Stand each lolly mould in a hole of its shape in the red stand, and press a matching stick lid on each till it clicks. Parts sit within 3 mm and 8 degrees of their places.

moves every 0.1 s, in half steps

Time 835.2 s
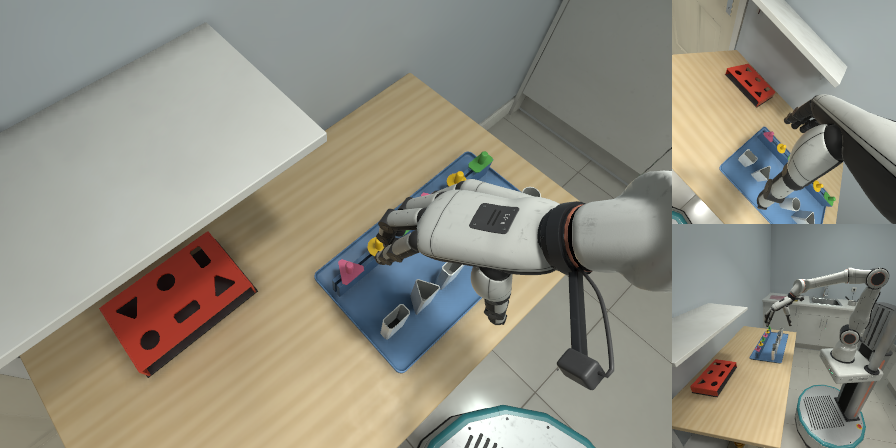C562 R532632298500600499416500554136t521485675i530648677m506649678r482650673l460647646e613546197

hold
Ri499500500m500498500
Ri497500500m500473498r500485502l500497502
Ri494500500m501437479r501441491l502469509
Ri493500499m502424446r502417458l509424494
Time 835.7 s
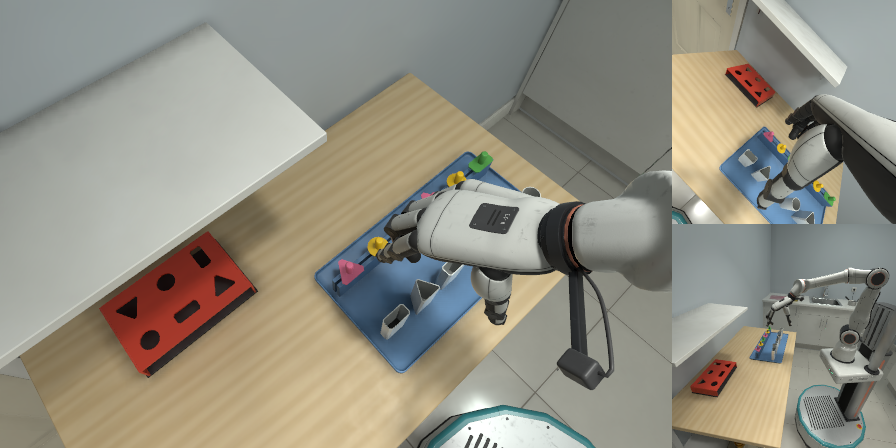C562 R532632298500600499416500554117t521484675i525648677m506597664r483604669l462623654e613546197

Rm503448440r503433425l510416454
Rm502480459r501473439l505451435
Rm501496485r501495473l502488451
R500500500m500499492r501500497l500500484
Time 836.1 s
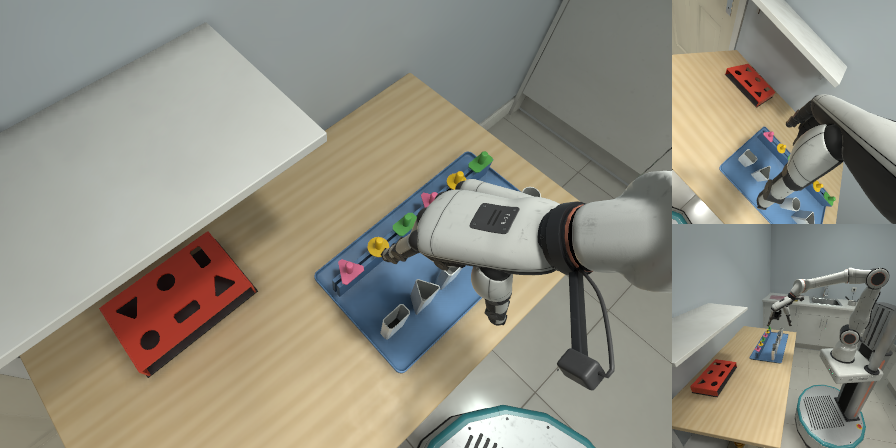C562 R533632298500600499416500554097t521484675i522643678m509562611r485557599l469555589e613546197

Rm500500494r501500497l501500497
Rr500501495l501500497 B501504500
Rl500501496 B504514500
Rr500500497l500500498 B508528500
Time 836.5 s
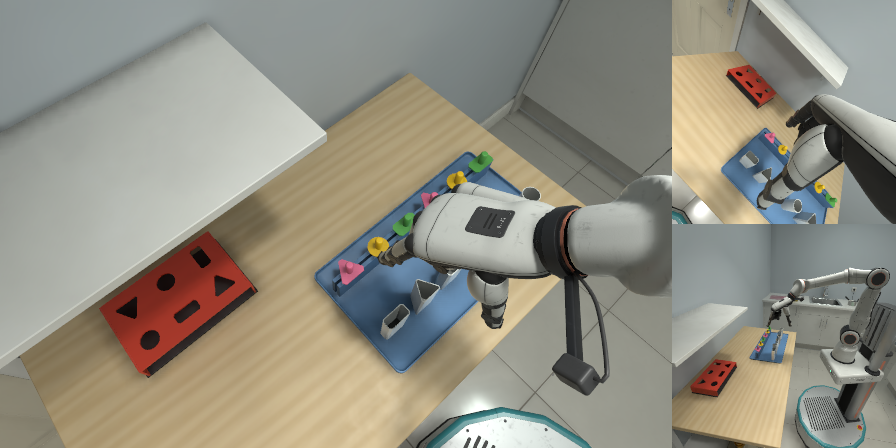C562 R530632296499600499416500554097t521484675i522643678m509562606r486557595l469555585e611546196

Rl500501499 B512541500
B514550500
B515555500
B516558500
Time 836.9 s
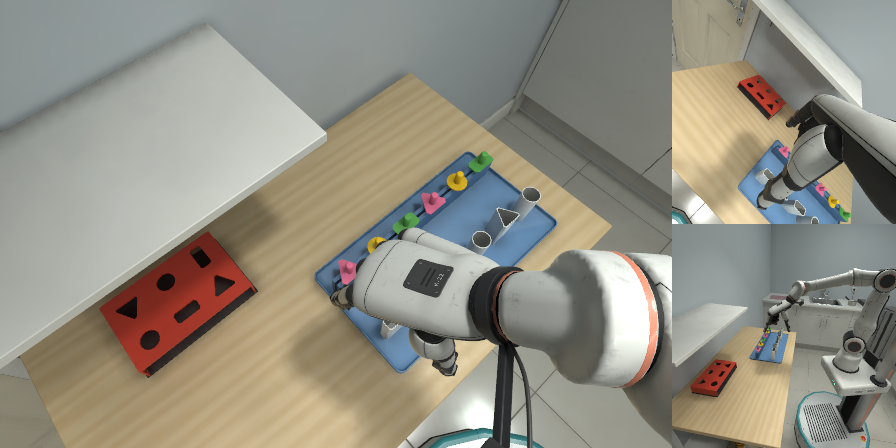C562 R513632280500600499416500554097t521484675i522643678m509562606r486557594l469556585e596546181

B516556500
B514551499
B512542499
B509531500
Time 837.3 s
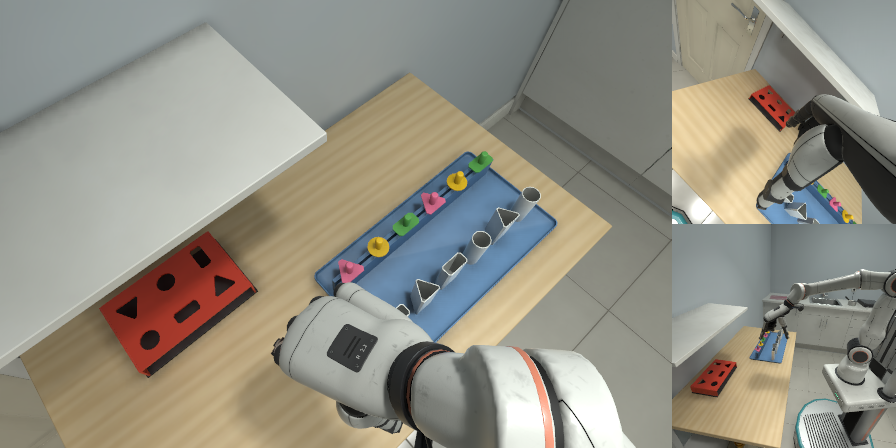C562 R496632266500600500416500554097t521484675i522643678m509562606r486557594l469556585e578546166

B505517501
hold
hold
hold
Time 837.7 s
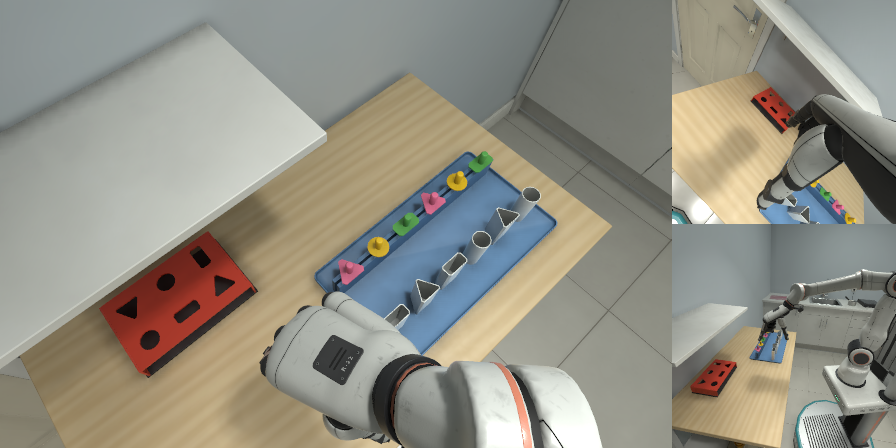C562 R495632264500600499416500554097t521484675i522643678m509562606r486557594l469556585e575546163

hold
hold
hold
hold
R508502506499508504500t500502501i500499500
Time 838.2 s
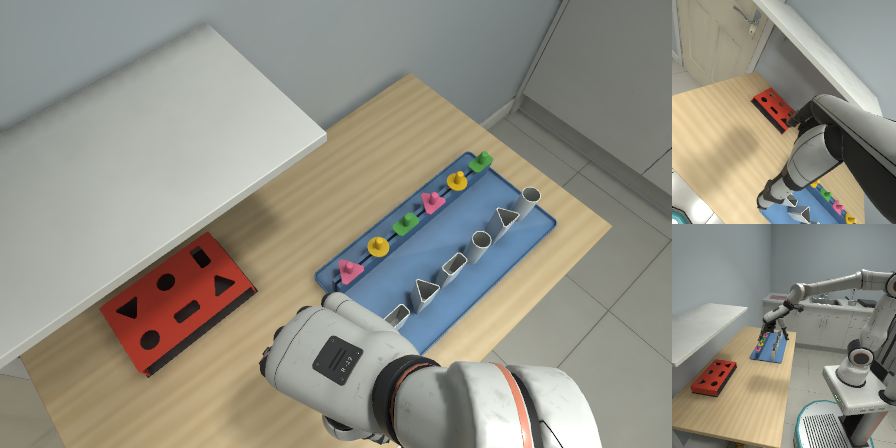C562 R494632264500600499416500554097t521484675i522643678m509562606r486557594l469556585e575546163

R516504512498516509500t500507501i500494500
R521504517499520513500t500511501i500492499
R524506519499524513500t500513501i500492499
R527508522500528515500i500491500
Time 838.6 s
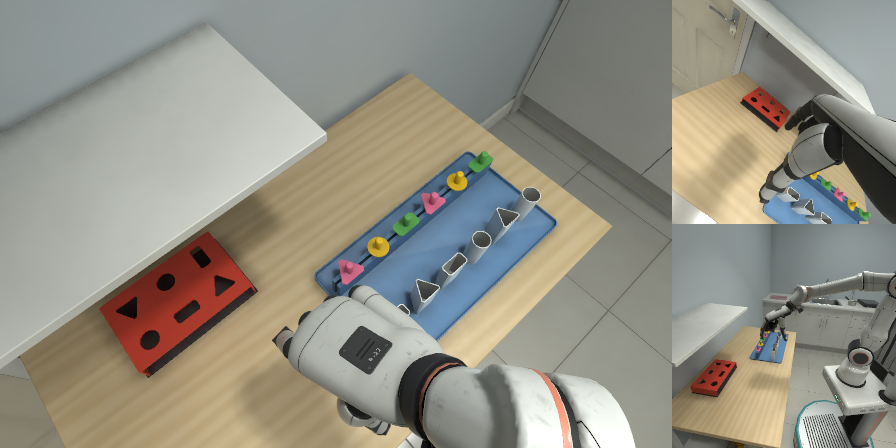C562 R498633268492600499425494566080t521496678i522633678m509562606r486557594l469556585e576546160

R529510523500530516500i500488500
R531510525500532516500t500504498i500488500
R531510525500532516500t500509500i500489500
R530510525500532516500t500511500i500488500
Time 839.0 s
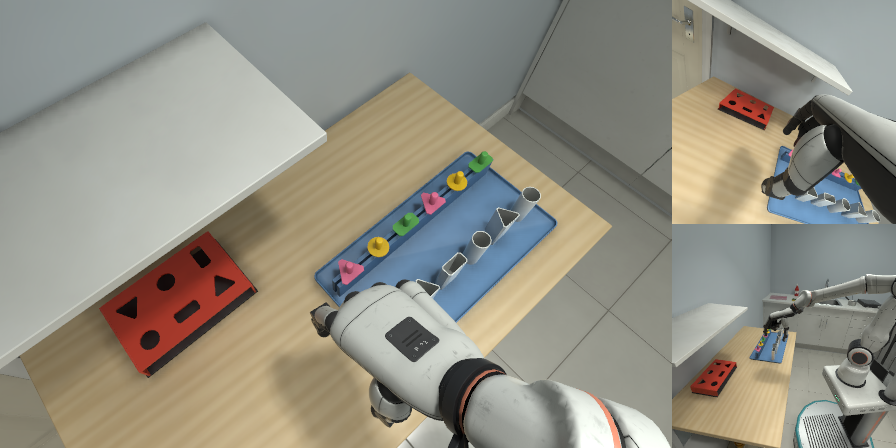C562 R504636273479598501443486581064t522504677i522618678m509562606r486557594l469556585e576547156

R530510525500532515500t500511500i500490500
R531510525498532515500t500510500i500495500
R530510525500532515500t500510500i500498500
R530512527500532515500t500499500
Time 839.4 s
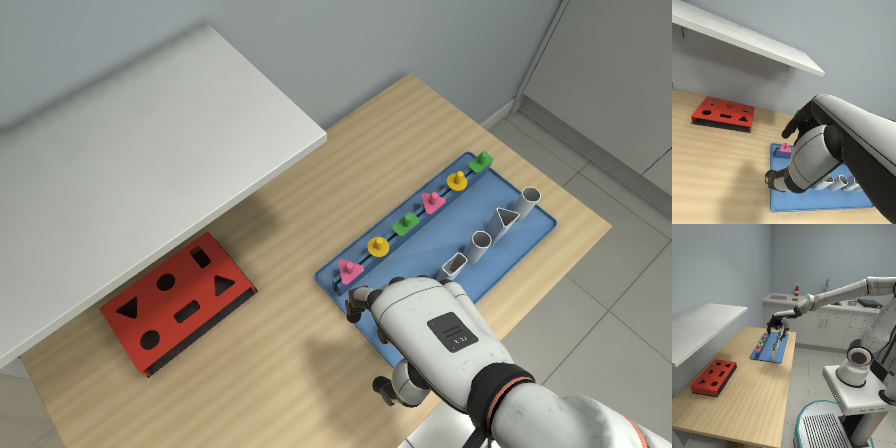C562 R509637279468594507467482593046t522518677i522609678m509562606r486557594l469556585e576547154

R530512527500532515500t500510499i500487498m500500498r500500498l501500498
R532512527500532515500t499502500i499500500m500500499r500499500l501500500
R531512525500532515500t500505500m500500501r500500501
R532512527500534515500t500501500m500500501r500500501
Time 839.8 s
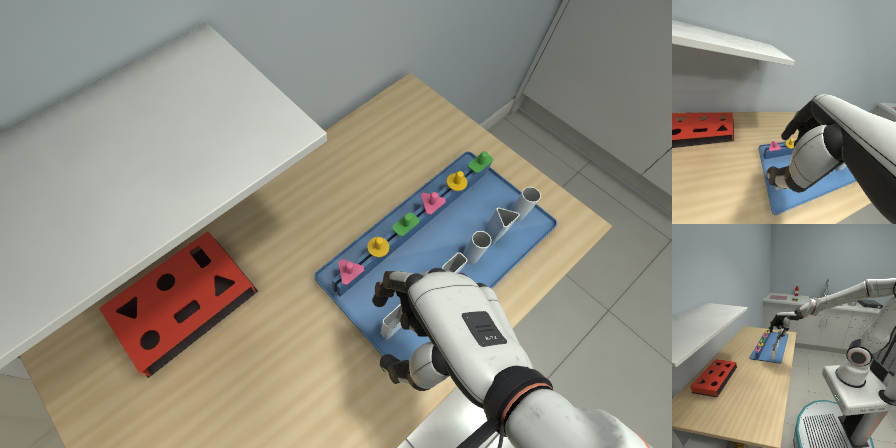C562 R516640285459590515492481598041t521522677i521607678m509562605r486557594l470556584e576547154

R532514529502534514500t500502500
R531514529502532514500
R532516529499534513500
R532514529499534513500
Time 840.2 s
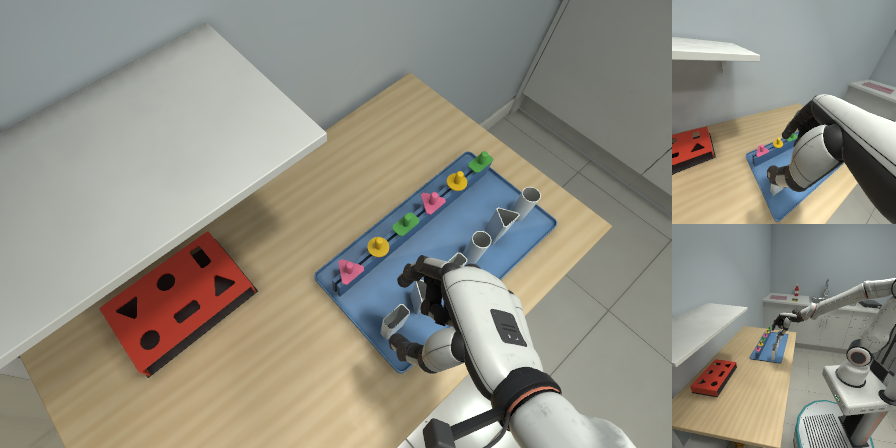C562 R522642292454585525519482596040t521524677i521608678m509562605r486557594l470556585e575547156

R533516531499534513500
R531516531501534512500
R531516531501536512500
R531514531501536510500
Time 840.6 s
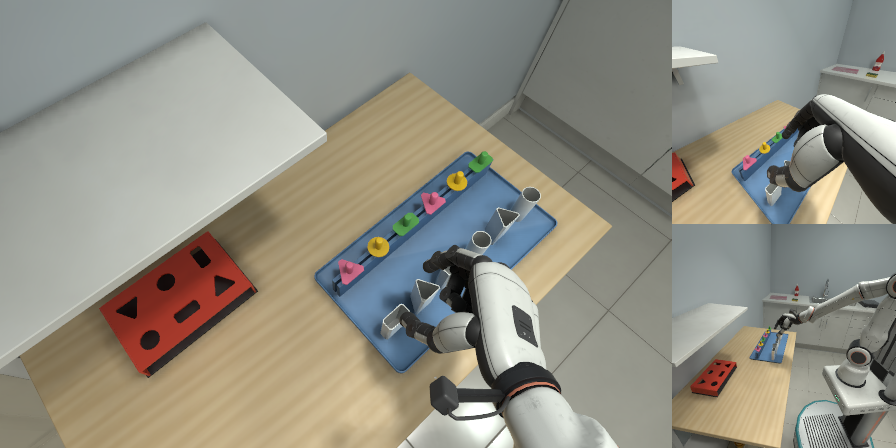C562 R530645299453580537545485588040t521524677i521609678m509562605r486557594l470556585e574546161

R534514532500536508500
R532514533501536510500
R530514533501536510500
R530514533500536508500
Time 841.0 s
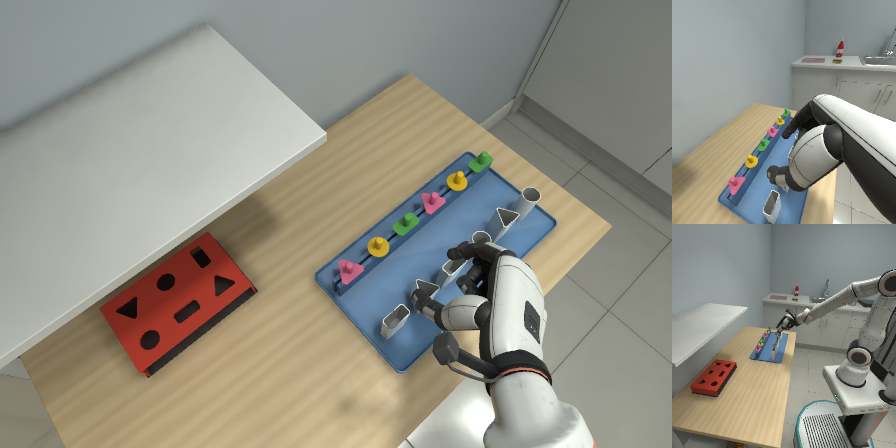C562 R537648307459577549568490573040t521524677i521609678m509562605r486557594l470556585e571546169

R532514533500536506500
R530512533502536506500
R530512533502536506500
R530512533502538506500
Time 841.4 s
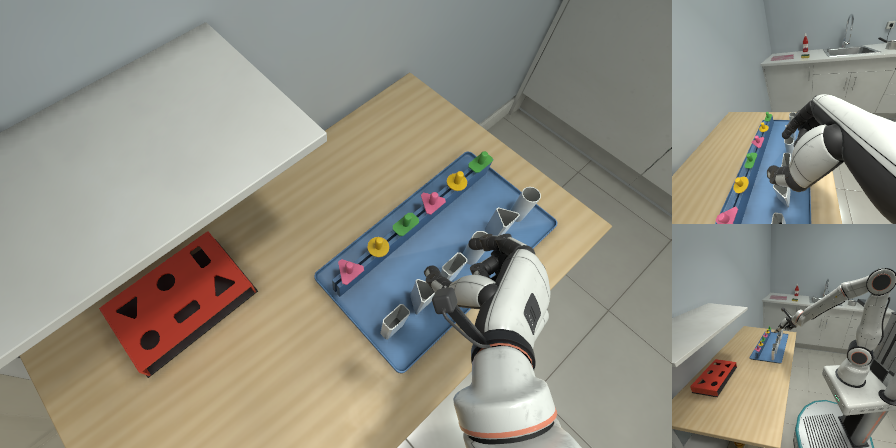C562 R545651314469575559585495552040t521524677i521609678m509562605r486557594l470556585e568546179

R528512534503538505500
R528512536503538505500
R528512536503536503500
R528512534503536503500
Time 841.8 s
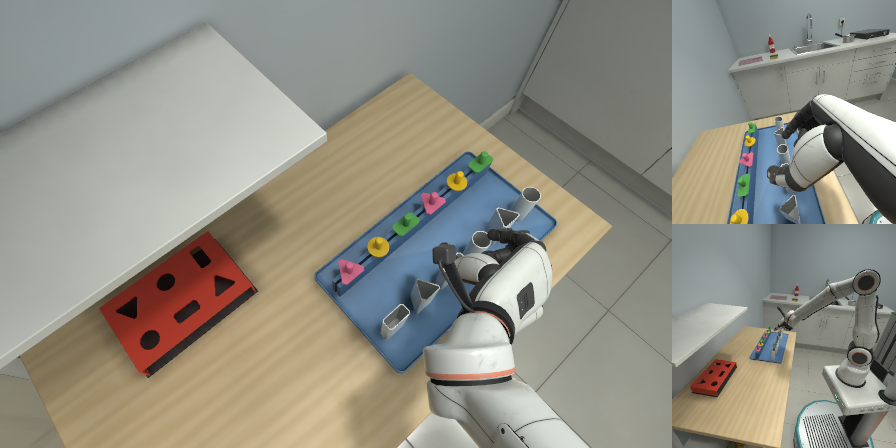C562 R553654322484573567597498526040t521524677i521609678m509562605r486557594l470556585e563548191

R528512534505538503500
R528512534505538503500
R528514534505536503500
R528516534505536503500
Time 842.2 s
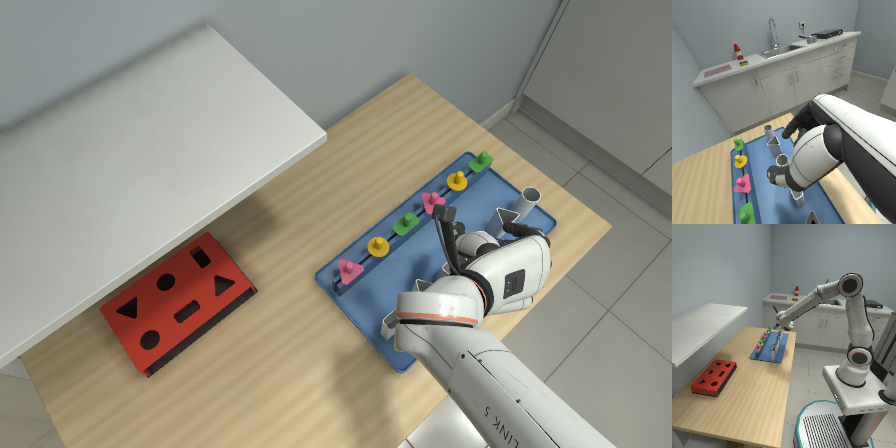C562 R560657330501570571600500498040t521524677i521609678m509562605r486557594l470556585e557553205

R528522534503538503500
R525534533501534502500
R524546529500530500500
R515546519499520498500
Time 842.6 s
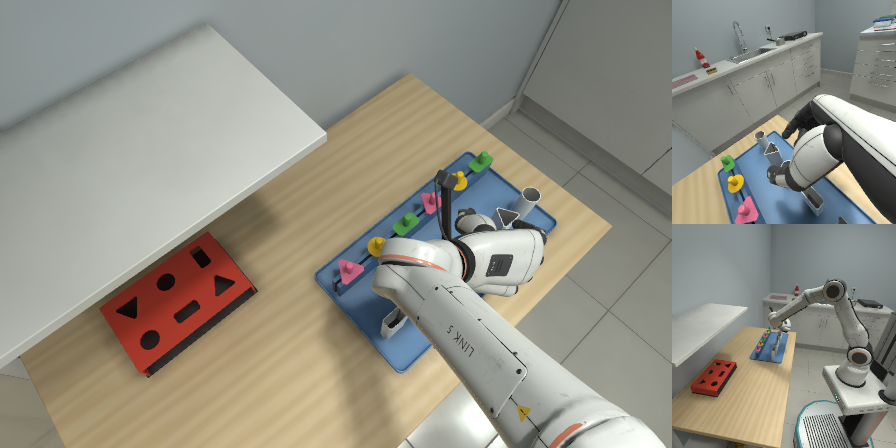C562 R566664337519570569596502472040t521524677i521609678m509562605r486557594l470556585e552562220

R506538509498510499500
R502518501498502499500
hold
hold
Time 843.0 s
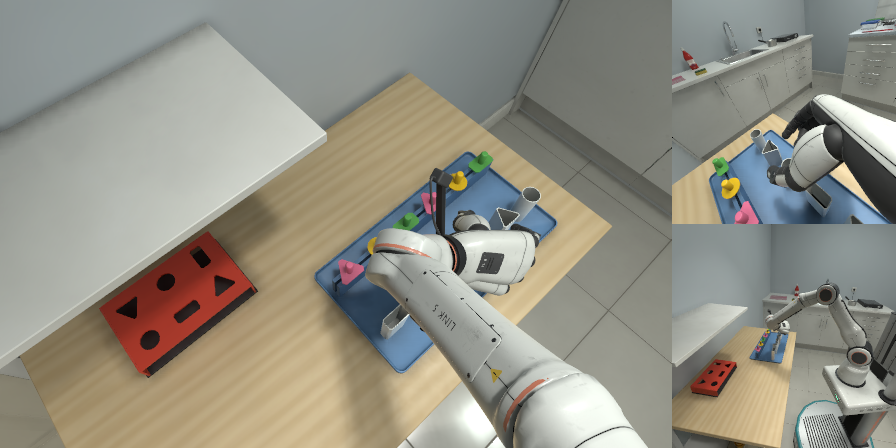C562 R568669338522571567595500468040t521524677i521609678m509562605r486557594l470556585e550566224

hold
hold
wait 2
R501496496
hold
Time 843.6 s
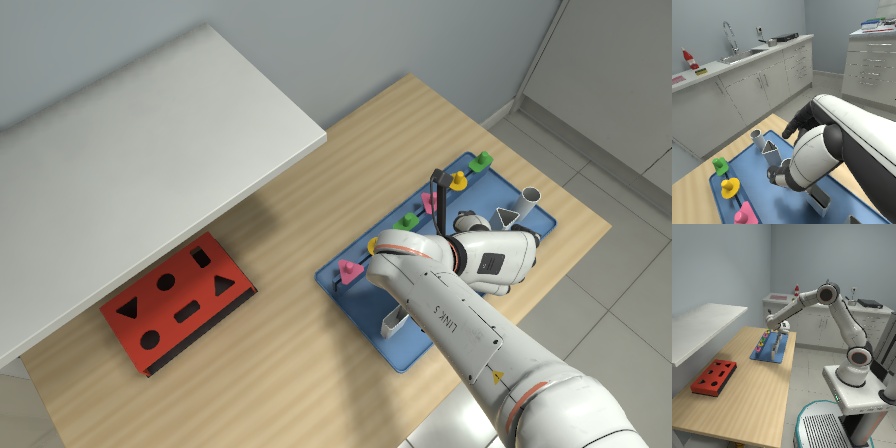C562 R568669338522571567595500468040t521524677i521609678m509562605r486557594l470556585e551566224

hold
hold
R496520493t500506500i500494500
R491544488
R491560490t500505500i500494500
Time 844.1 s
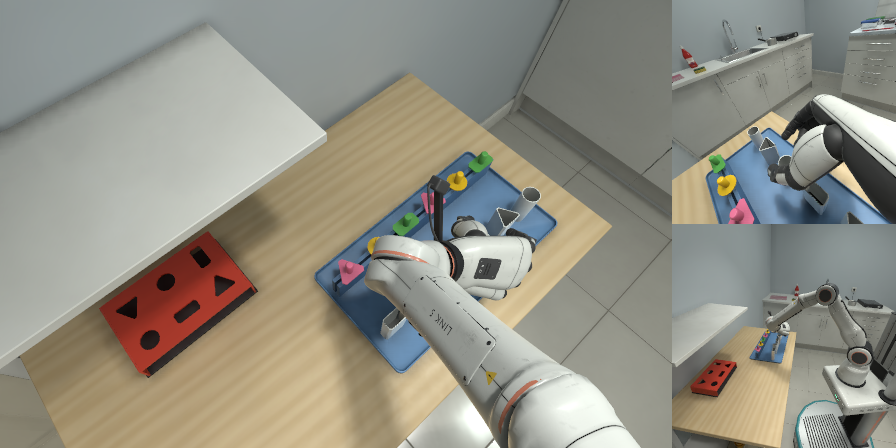C562 R567674337522571567595500468033t521529677i521604678m509562605r486557594l470556585e549568226

R496560493t500505500i500494500
R499552496i500494500
R501536496t500504500i500494500
R501516498t500504500i500494500
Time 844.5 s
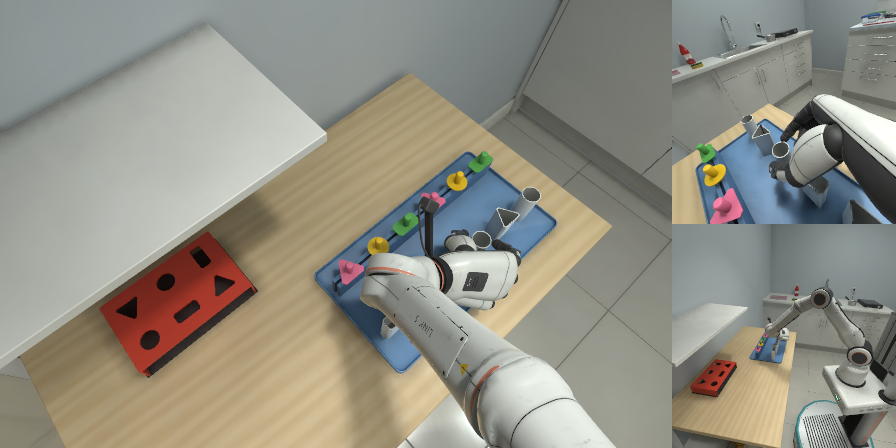C562 R566685336522571567595500468025t521534677i522598678m509562605r486557594l470556585e547573230

Rt500504500i500494500
R499498498t500505500i500493500
Rt500505500i500493500
Rt500501499i500497499
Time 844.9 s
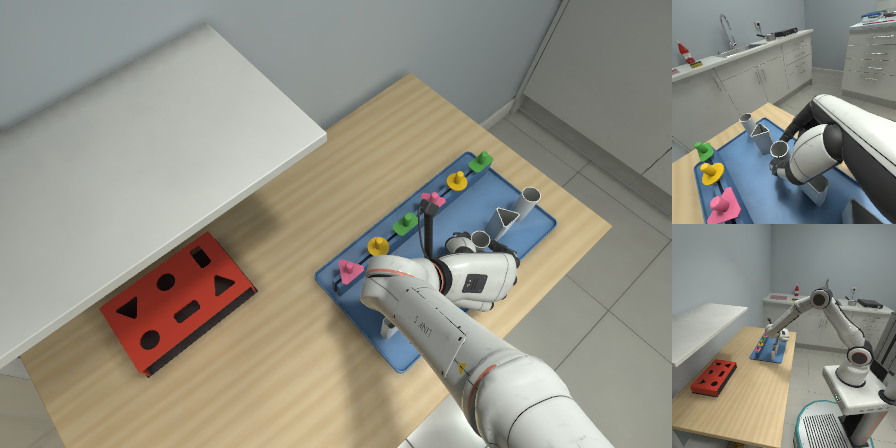C562 R566686336522571567595500468018t521538677i522592679m509562605r486557594l470556585e547573231

R501498498t500503499i500495498m500500498r500500498l500500498
Rt500504499m500500496r500500496l500500496
Rt500506499m500500495r500500496
R501494498t500505499m500500495r500500496l501501497
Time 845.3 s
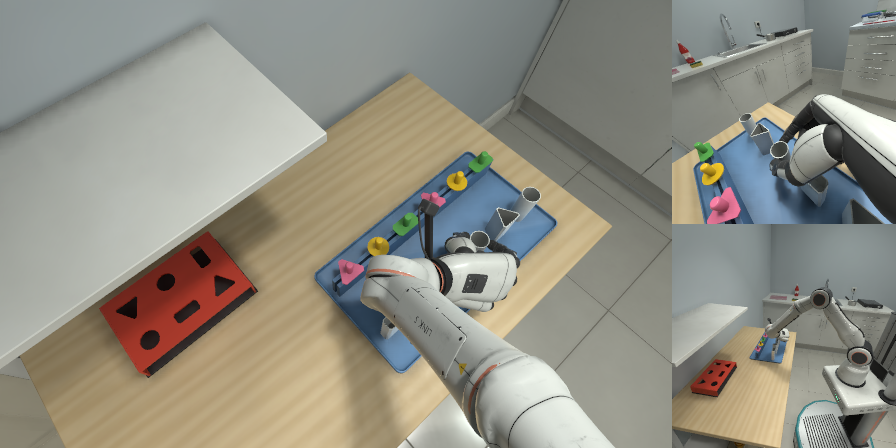C562 R566686336522571567595500468018t521537677i522591678m509562601r486557590l470556581e547573231

R501478498
R501458498m500500497r500501497l500501498
R499430498500502500500
R499406498
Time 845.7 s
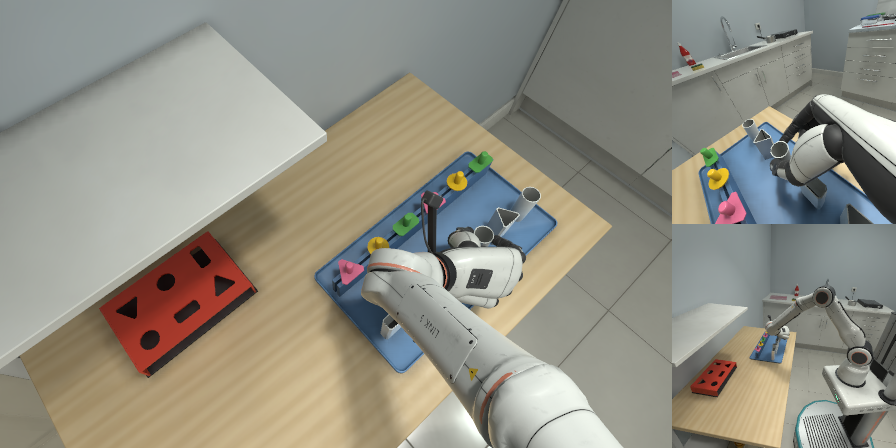C562 R566677336522571567595500468018t521537677i521591678m509562597r486558587l469557579e548569227

R497394497500500500500
R492392494500496500500
R472400489500490500500
R450416482500484500500
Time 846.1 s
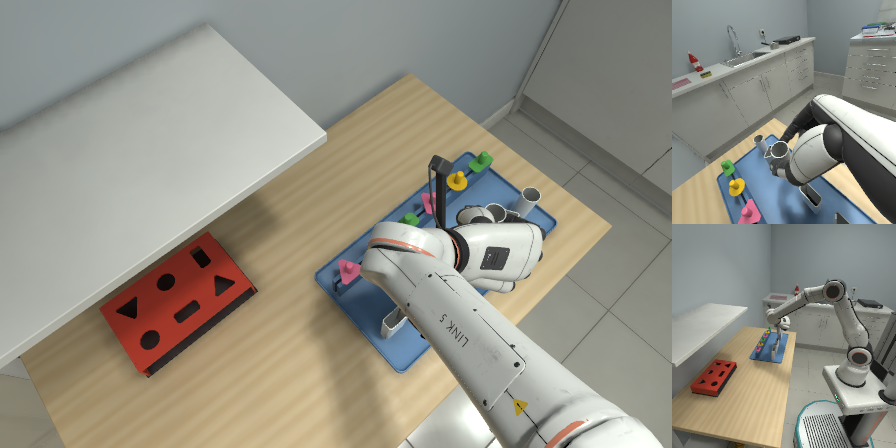C562 R563655335520571567596501472018t521537677i521591678m509562597r486558587l469557579e552560216

R425444475500476500500
R409474470502472499500
R402496468502470499500
R402506468501468502500
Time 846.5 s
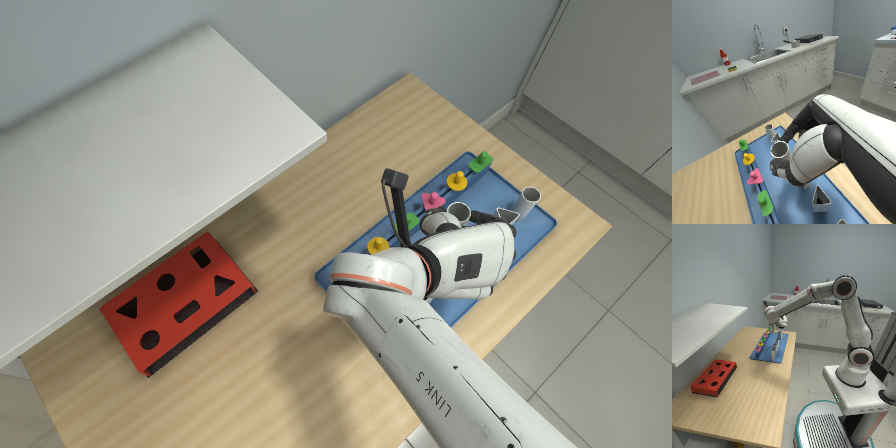C562 R544648330506571570600500491018t521537677i521591678m509562597r486558587l469557579e551555206

R403510470501468502500
R403510470501468502500
R402510468499468502500
R402510468499466502500
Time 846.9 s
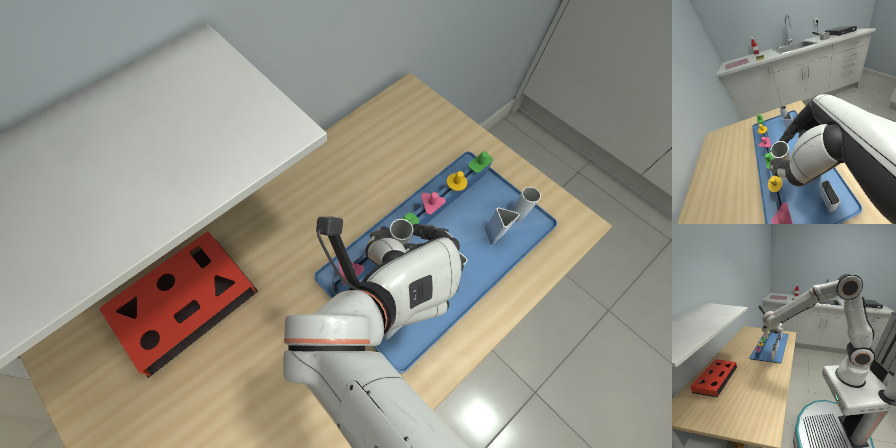C562 R521650323490571570599501514018t521537677i521591678m509562597r486558587l469557579e549554200

R401508471501466502500
R403510472500468500500
R401510471499466502500
R401510471499466502500
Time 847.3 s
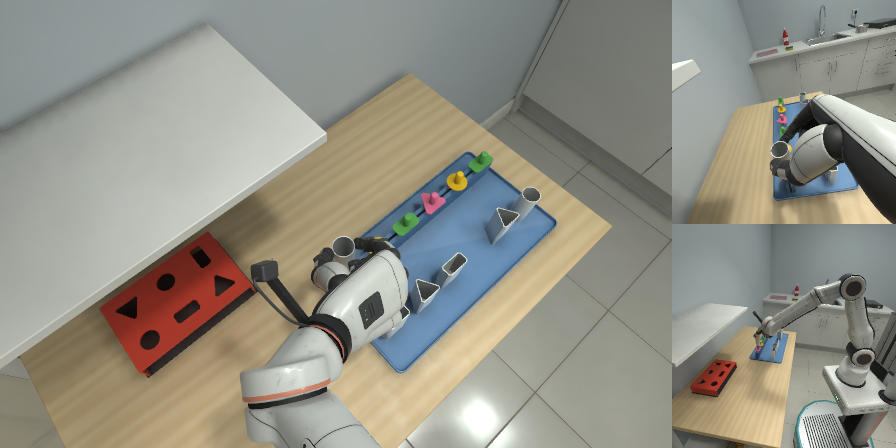C562 R499653317473571565593501537018t521537677i521591678m509562597r486558587l469557579e546553197

R401508471499466502500
R401510471499466502500
R403508472501468502500
R403508472501468502500
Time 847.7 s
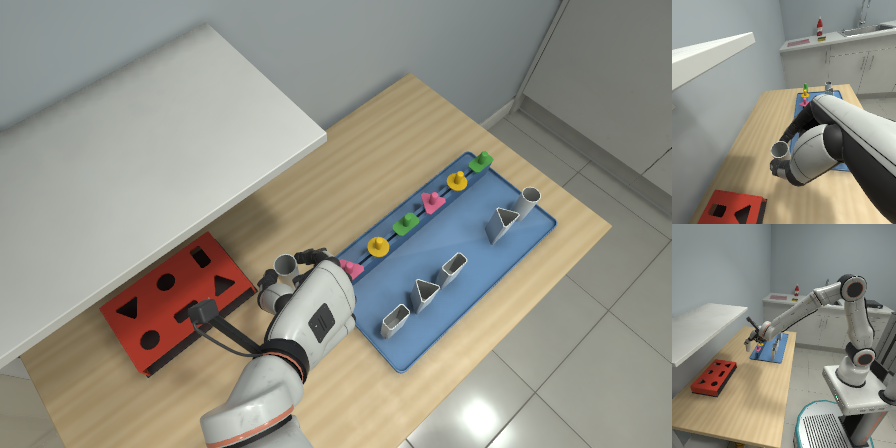C562 R476655311458571556581501558018t521537677i521591678m509562597r486558587l469557579e542554196

R402508472499466502500
R402510474499466502500
R402508474501466502500
R402508474501466502500
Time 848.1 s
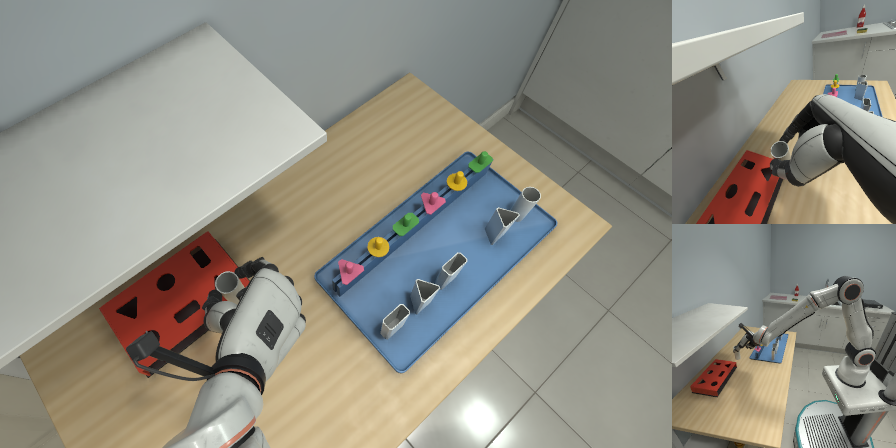C562 R453658304446571544565502576018t521537677i521591678m509562597r486558587l469557579e537556196

R404508474499468502500
R402510474499468502500
R402512474501468502500
R405520476500468500500
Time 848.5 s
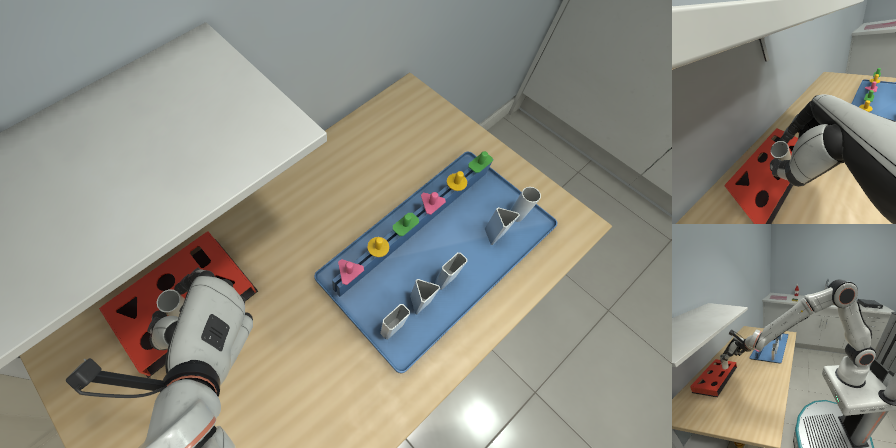C562 R431660298437572530545502589018t521537677i521591678m509562597r486558587l469557579e531560199

R413532478498470501500
R427542482499476502500
R454544490501484504500
R481534497501492502500
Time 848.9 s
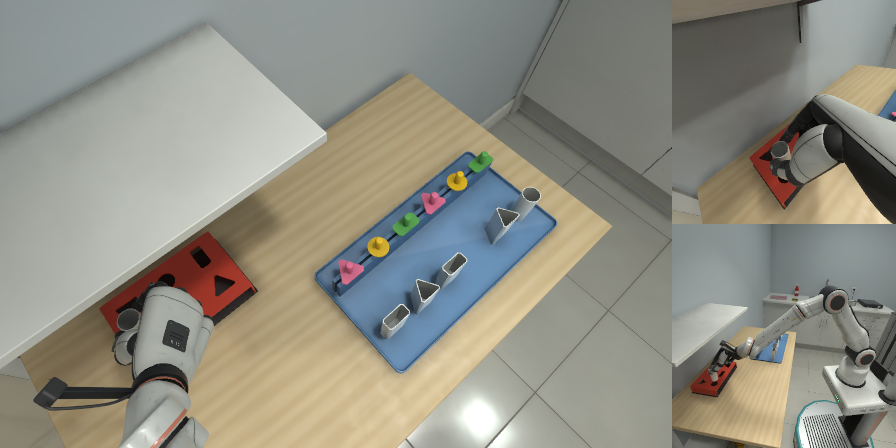C562 R415669293433572518529503596018t521537677i521591678m509562597r486558587l469557579e523566202

R498518501
hold
hold
hold
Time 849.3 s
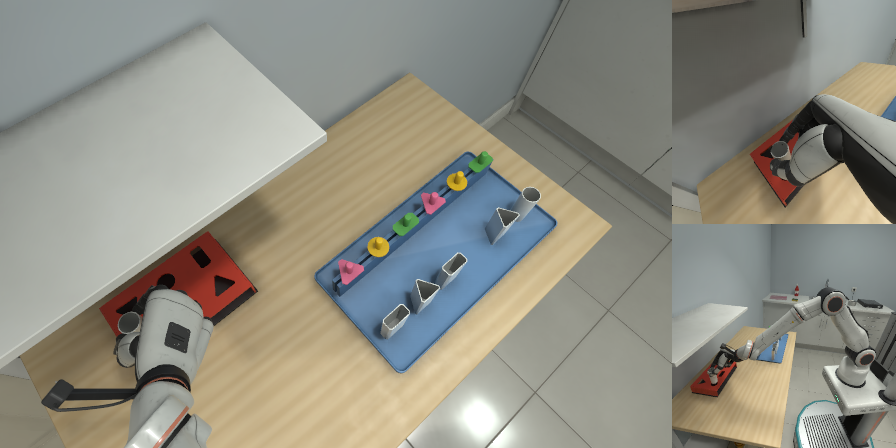C562 R414672293432572517528503596018t521537677i521591678m509562597r486558587l469557579e522567203

hold
hold
R502498501
hold
R502498501
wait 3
R498496492501500502500
R496496485
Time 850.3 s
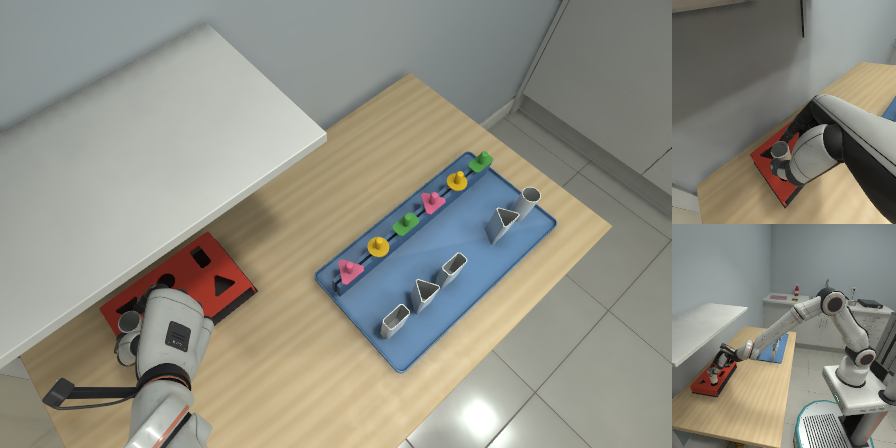C562 R414671293432571517528503596018t521537677i521591678m509562597r486558587l469557579e522567203

R496496486
R500498494501502502500
hold
R502500499500500500500
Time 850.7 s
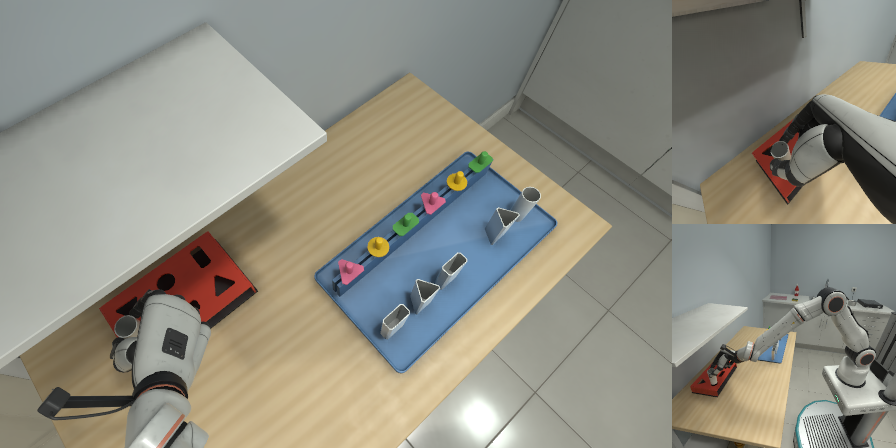C562 R413671292432571518528503596018t521537677i521591678m509562597r486558587l469557579e522567202

hold
hold
R502502499
R502508499
